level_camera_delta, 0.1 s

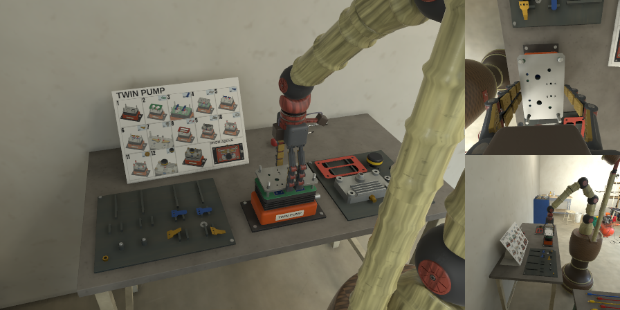R 153 638 795, 0 100 1, -26 -1 97, 95. Base. Camera 1582, 0 59 81, 100 0 0

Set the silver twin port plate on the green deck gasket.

R500504500500500500489 B500500500
